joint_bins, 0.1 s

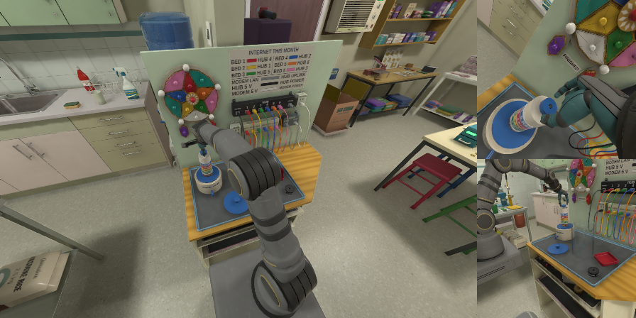R joints -15 28 -3 82 -15 33 28, 618 114 266, 3 2 -100, 100 -7 3, 27, tips 14 13 105, 13 68 105, 6 37 59. Torso joints 569. Base. Head -18 44. Camera 18 134 766, 68 -22 -69, -31 -95 0

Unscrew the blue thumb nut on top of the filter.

118 146 117 102 129 165 165 66 128 133 128 128 125 128 128 128 128 128 128 128 128 128 128
